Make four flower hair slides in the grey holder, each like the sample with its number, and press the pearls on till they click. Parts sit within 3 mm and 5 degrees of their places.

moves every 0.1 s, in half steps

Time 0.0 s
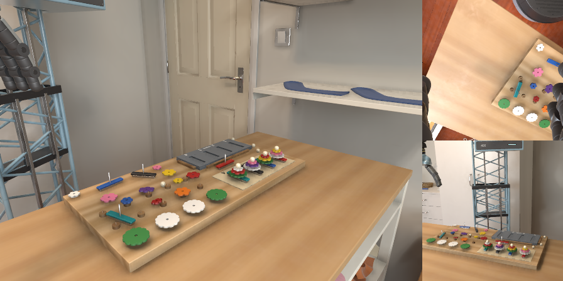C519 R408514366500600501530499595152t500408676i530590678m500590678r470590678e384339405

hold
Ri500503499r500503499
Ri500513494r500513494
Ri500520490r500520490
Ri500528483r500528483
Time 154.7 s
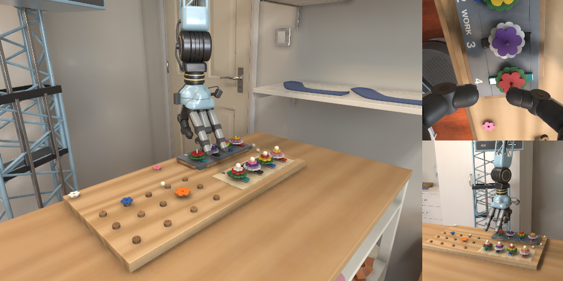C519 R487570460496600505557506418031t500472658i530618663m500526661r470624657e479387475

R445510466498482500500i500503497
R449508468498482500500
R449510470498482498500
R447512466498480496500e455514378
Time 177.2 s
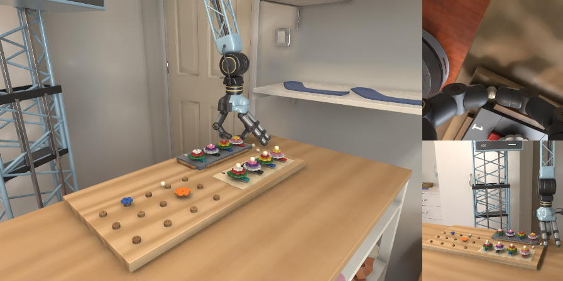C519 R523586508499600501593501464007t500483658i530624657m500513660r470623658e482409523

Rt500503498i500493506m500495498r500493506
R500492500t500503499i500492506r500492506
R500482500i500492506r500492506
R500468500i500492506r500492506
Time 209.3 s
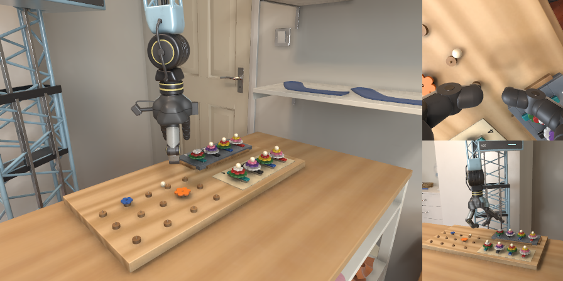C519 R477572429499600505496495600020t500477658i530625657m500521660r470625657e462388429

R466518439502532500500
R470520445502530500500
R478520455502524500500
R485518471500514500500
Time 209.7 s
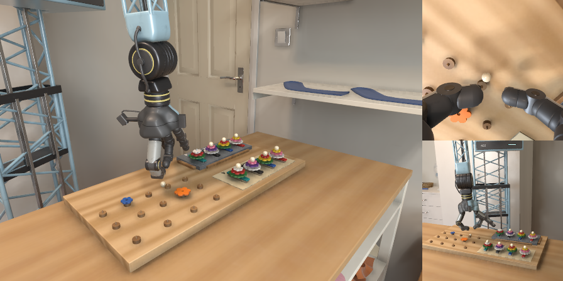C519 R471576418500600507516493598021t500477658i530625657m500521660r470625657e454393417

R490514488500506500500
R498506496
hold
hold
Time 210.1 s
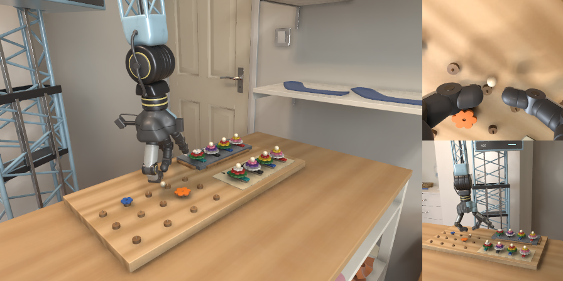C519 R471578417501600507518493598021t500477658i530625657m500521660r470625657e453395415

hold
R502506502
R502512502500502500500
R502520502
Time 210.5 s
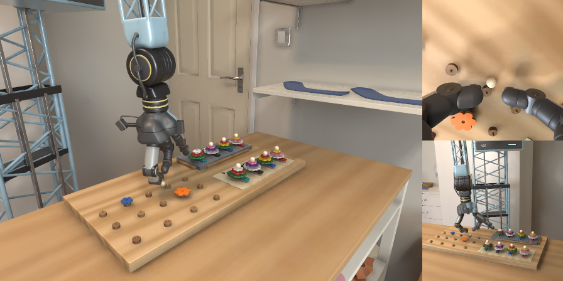C519 R471579417501600507519493598021t500477658i530625657m500521660r470625657e453396415

R500524502
R498522502
R500516500
R500512500
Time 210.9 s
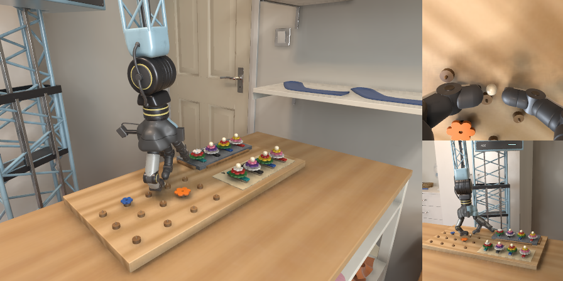C519 R471584418501600507519493598021t500477658i530625657m500521660r470625657e454400415

R500510500
hold
hold
hold
R500500500t500502500m500497500
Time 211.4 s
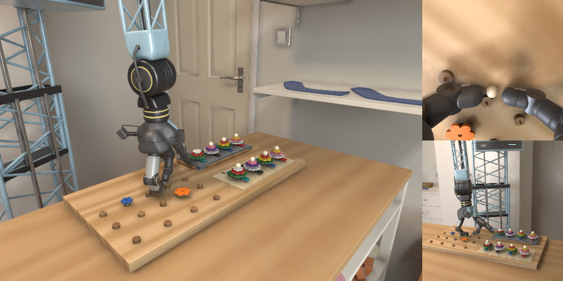C519 R471585418501600507519493598020t500477658i530625657m500521660r470625657e454401415

Rt500504500m500495500
Rm500495500
Rt500504500m500495500
Rt500504500m500495500
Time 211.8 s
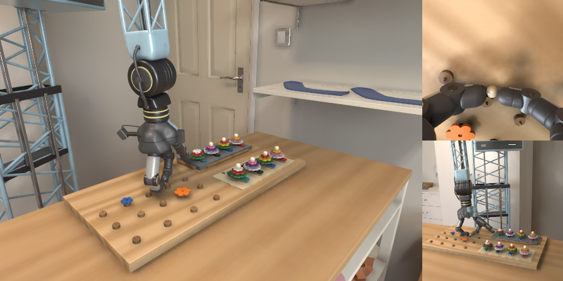C519 R471585418501600507519493598011t500481658i530625657m500515660r470625657e454401415

Rt500504500m500495500
Rt500504499m500495500
Rt500500499m500499500
Rt500501498i500498502m500497498r500497502
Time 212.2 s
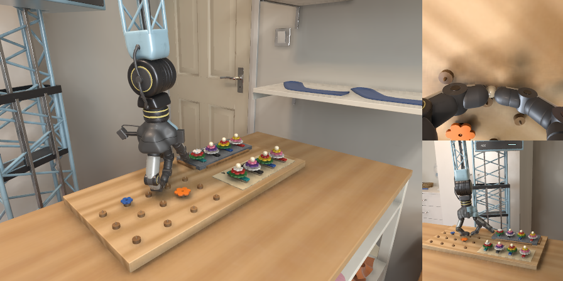C519 R471585418501600507519493598006t500483658i530625657m500512661r470625657e454401415

Rt500502498i500493506m500495497r500493506
R500496500i500493506r500493506
R500488500t500503499i500492506r500492506
R502478504500498500500i500492506r500492506
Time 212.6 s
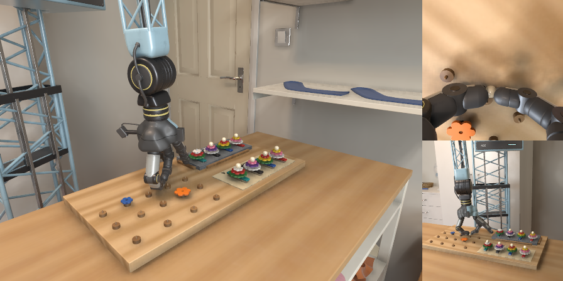C519 R471583418501600507518493598005t500483658i530616664m500512660r470616664e454400415

R506468510500494500500i500492506r500492506
R511462520500488500500t500502499i500492505m500497499r500492505
R519462535500482500500i500496502r500494504
R528464551500474500500r500498501
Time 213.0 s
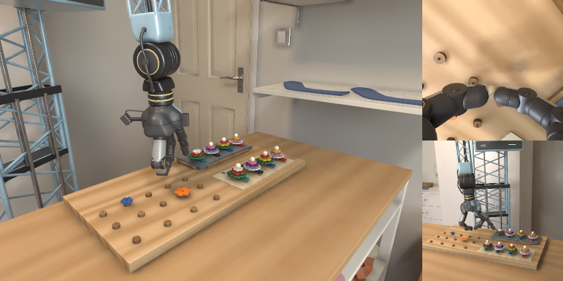C519 R474575423500600507508493599005t500483658i530608669m500512660r470607670e456393419

R536468563498466500500r500501499
R535474567498464500500i500501499r500502499
R537480569498464500500
R537486569498462500500m500496498
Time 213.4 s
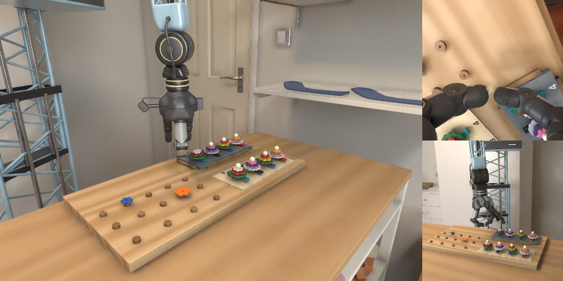C519 R482570438499600505480494598005t500483658i530609668m500512660r470609669e463387433

R537490569498462500500t500503499i500499501r500499501
R535494567498464500500i500497502m500495498r500497502
R534500563500468500500i500495503m500495497r500496502
R526506549500474500500i500494503
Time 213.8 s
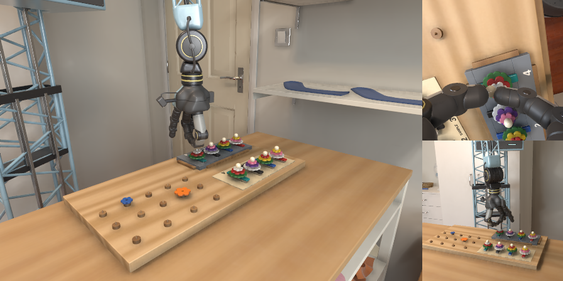C519 R490569452498600504456495589005t500483658i530605671m500512660r470606671e470386446

R517512531500484500500i500495503r500496502
R509512516500492498500r500496502
R504506506500496498500t500502499i500501500m500497498r500499500
Ri500505498r500503498
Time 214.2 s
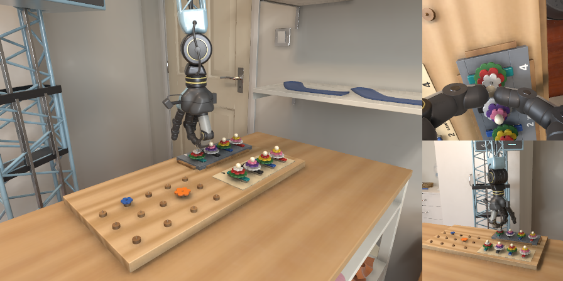C519 R491571455498600504450496587005t500483658i530603672m500512660r470603672e472388450

Ri500506497r500506497
Ri500505497
R498504500r500504498
R498510500
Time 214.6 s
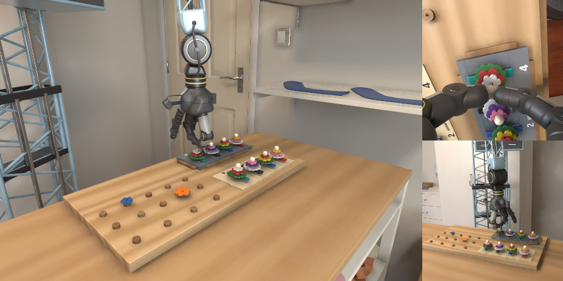C519 R491572455498600504450496587005t500483658i530609669m500512660r470609669e472388450

R498512498
R498512498
R500508500
hold
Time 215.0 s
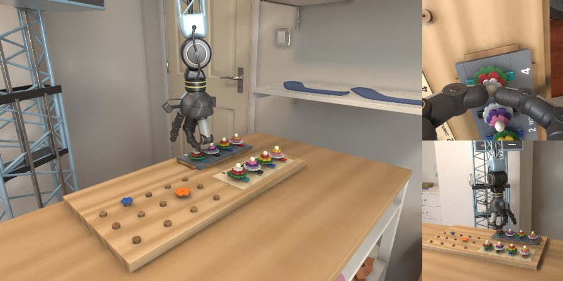C519 R491574455498600504450496587005t500483658i530609669m500512660r470610669e473391450

R500500500
hold
hold
hold
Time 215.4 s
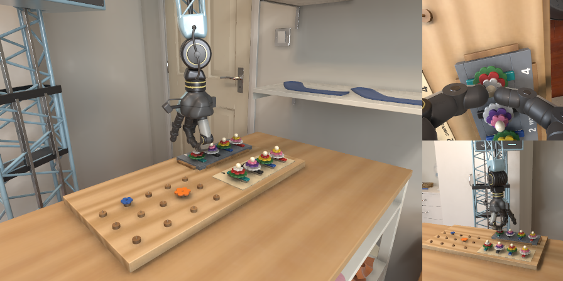C519 R491574455498600504450496587005t500483658i530609669m500512660r470610669e473391450

Ri500501499
Rt500501500i500501500m500499500
Rt500499500i500500501m500501500
Ri500499501
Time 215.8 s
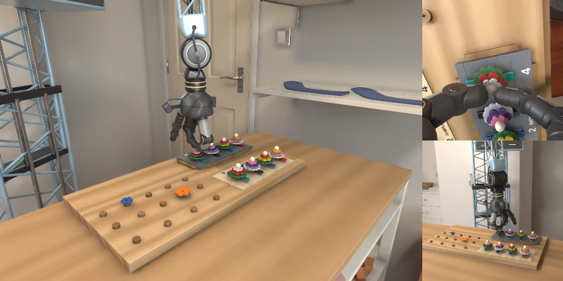C519 R491574455498600504450496587006t500483658i530611668m500512660r470610669e473391450

Rt500498500i500500499m500501500
Rt500498500i500503498m500502500
Rt500496500i500508494m500505500r500506496
Rt500494500m500508500r500510493
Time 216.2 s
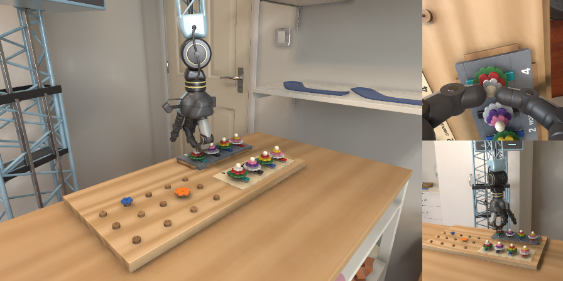C519 R491574455498600504450496587012t500480658i530611668m500515660r470613667e473391450

Rt500496500i500513490r500511491
Ri500512490r500508493
Rr500506495
Ri500508493
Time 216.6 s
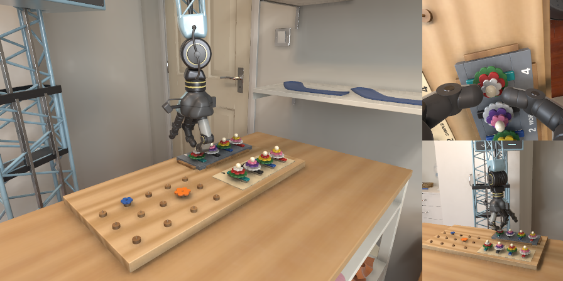C519 R491574455498600504450496587021t500477658i530619662m500521660r470624658e473391450

R500498500i500503497
R500492500i500505496
R498486500i500504496
R496482504498494500500i500505496
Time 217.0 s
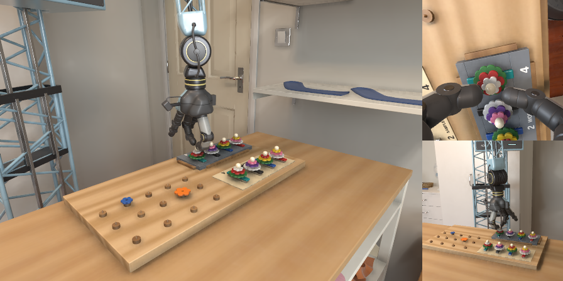C519 R491572455498600504450496586021t500476658i530621660m500521660r470624657e473389450

R492482508498486500500i500505496
R489488514498478500500i500503497r500500499
R487496516496472498500
R487504514496472498500r500501499
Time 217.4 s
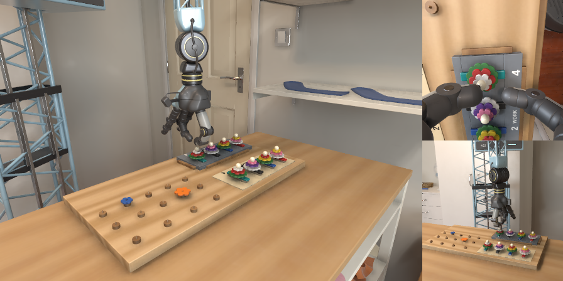C519 R488570457499600501435499576021t500476658i530622659m500521660r470621661e474386456

R490508512498478498500i500503497r500503497
R492510506498488500500r500503497
R496512500r500505496
R500514502500500500500
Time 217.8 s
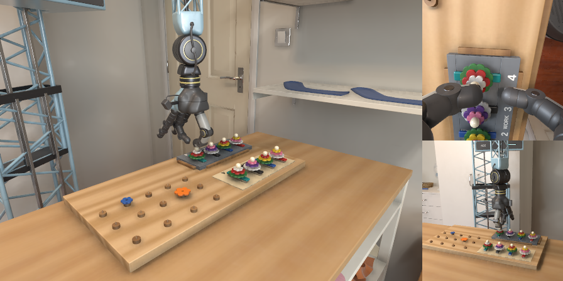C519 R487572458499600500429500571020t500477658i530622660m500521660r470621660e476388461

R500514502
R498516500
R498520502r500502498
R496524504
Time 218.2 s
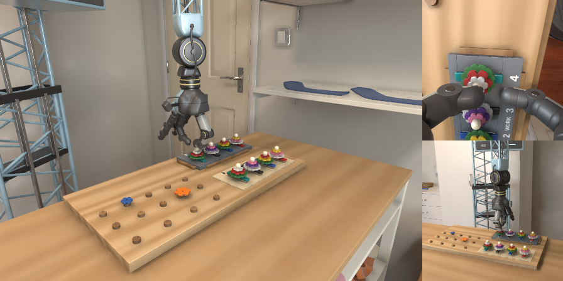C519 R488573458500600499430501571019t500479654i530622660m500521660r470623658e477389462

R496524504t500497504
R494522504t500497506
R494522504t500496507
Rt500495508
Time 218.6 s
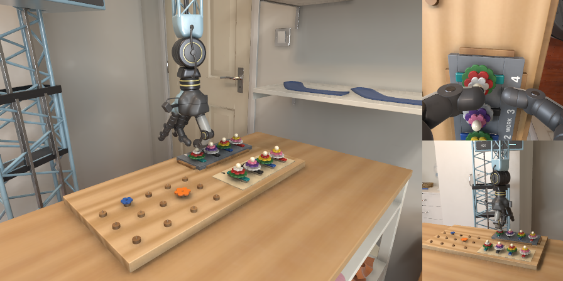C519 R488574458501600499430501571018t500479653i530622660m500521660r470623659e477390463

Rt500495509
R494520504t500494510
R494508504t500493510
R494496504t500492511
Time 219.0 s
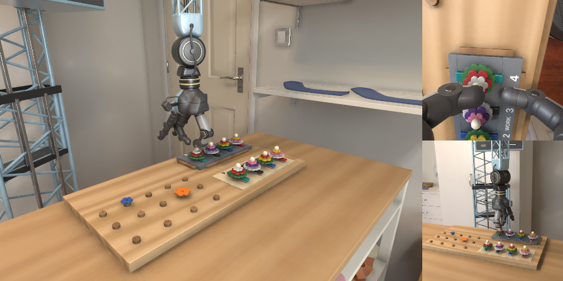C519 R488573458501600499429501571019t500478657i530622659m500521660r470623659e477389464

R496478504
R498460500t500493506
R500448498t500499500
R500444500t500503495
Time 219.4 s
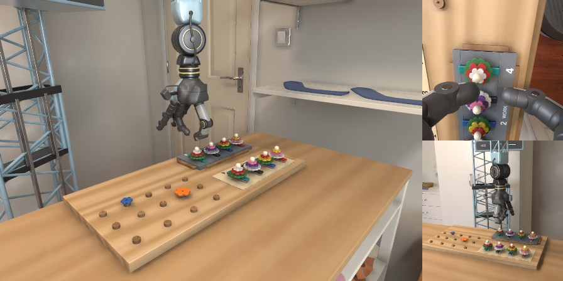C519 R487564459500600500430500571025t500473663i530622659m500521660r470623659e474381461

R500456502t500504494
R500472500
R500486500t500502498
Rt500501499
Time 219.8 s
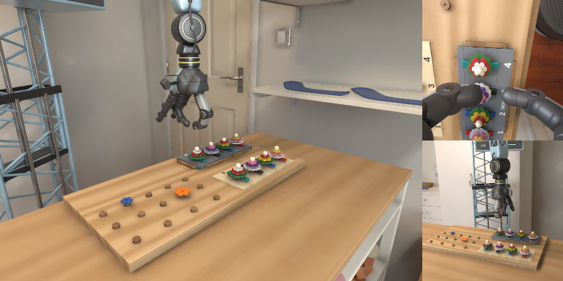C519 R487558459499600500430500571021t500476658i530622659m500521660r470623659e471375459

R500500500
hold
hold
hold
R500490500t500496500m500504500
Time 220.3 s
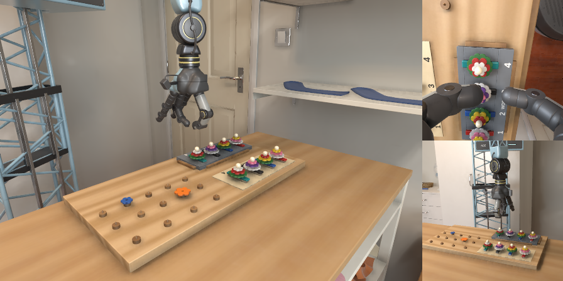C519 R487558459499600500430499571021t500477658i530622659m500521660r470623659e471375459

R500478500t500493500m500507500
R498462500t500490500m500510500
R494454502t500489500m500511500
R492444502t500488506m500511506e474448501
